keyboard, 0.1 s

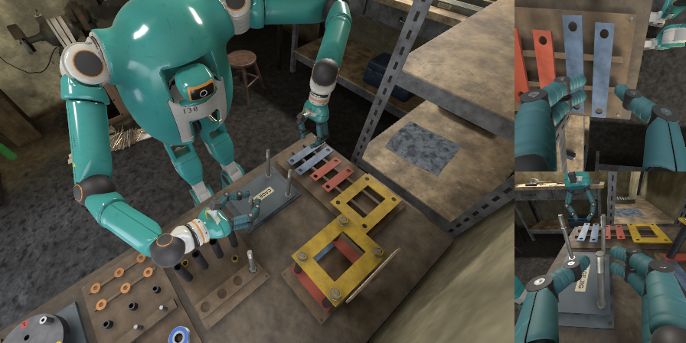R -47 580 337, 73 24 64, 66 -3 -75, 25, tips 0 -22 146, 12 20 146, -12 20 146. L 150 626 603, -9 99 -12, -62 4 78, 36, tips 0 27 146, 12 -26 147, -12 -26 147. Base. Camera 705, -4 80 60, 100 5 0

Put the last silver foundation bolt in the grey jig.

R> a3 r14 s3 z5 L> x1
